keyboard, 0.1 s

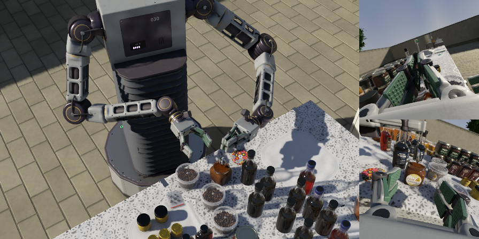R 32 1341 1071, 56 23 -80, -82 0 -58, 82. L 132 1233 1000, -66 -17 -73, -74 0 67, 7. Camera 1419, -3 74 67, 100 4 0

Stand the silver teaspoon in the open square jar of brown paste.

L> d1 f11 w1 x7
